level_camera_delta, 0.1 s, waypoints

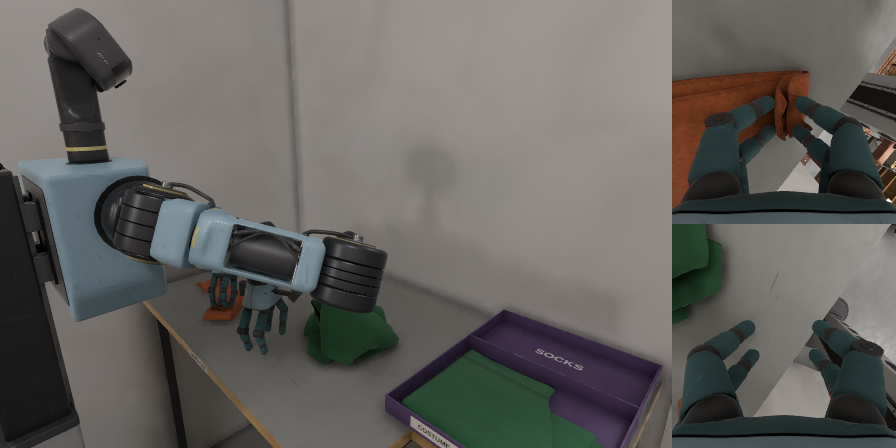R -164 458 738, 0 100 0, -36 0 -93, 59, tips 19 -38 131, 19 37 131, -19 37 131, -19 -37 131. L -358 541 1056, -6 86 -50, -9 -51 -86, 20, tips 19 19 131, 19 -18 131, -19 -18 131, -19 18 131. Base. Camera 574, -1 27 96, 100 3 0

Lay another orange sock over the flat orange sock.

R500500500499498500501t500500500i500499500m500500500r500500500 L501500504515500498509t500503501i500496500m500495500r500504501 B500500500
